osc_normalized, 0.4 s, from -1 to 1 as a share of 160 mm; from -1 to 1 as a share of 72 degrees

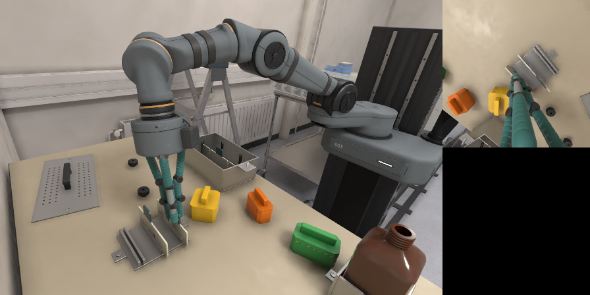R 692 -101 63, 0 24 -97, 100 0 0, 8. Base. Camera 876 233 409, -60 -66 -45, -76 64 7

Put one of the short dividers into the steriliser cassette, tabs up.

[0.001, 0.000, 0.040, 0.000, 0.000, 0.000, 1.00, 0.000, 0.000, 0.000]
